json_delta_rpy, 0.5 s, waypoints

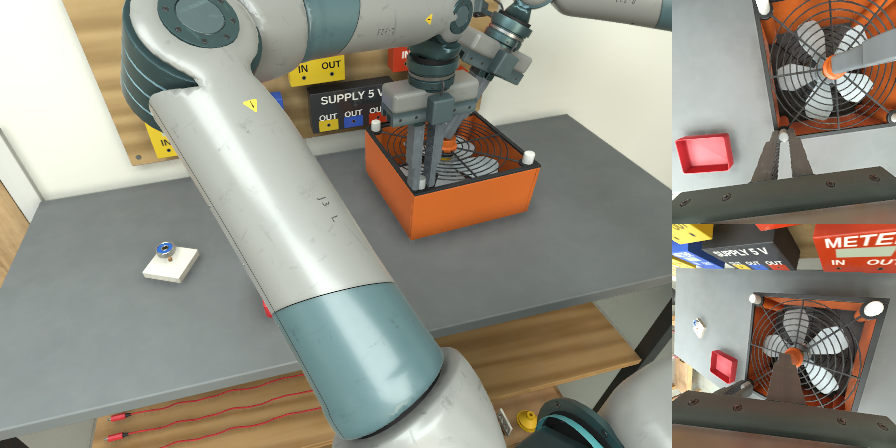R 655 1 137, -2 47 -88, 5 -88 -47, 0. L 546 96 122, 0 0 -100, 5 -100 0, 16. Base. Camera 3 355 546, 74 -15 -66, -24 -97 -5

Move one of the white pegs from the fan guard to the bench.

{"right": {"position": {"x": -0.5, "y": 0.9, "z": -11.6}, "rotation": {"roll": -1.6, "pitch": 0.2, "yaw": -0.1}}, "left": {"position": {"x": -0.4, "y": 0.8, "z": 34.0}, "rotation": {"roll": -0.2, "pitch": -0.1, "yaw": 0.0}, "grip": 0.00}, "base": {"forward": -0.1, "left": 0.2, "turn_left": 0.0}}
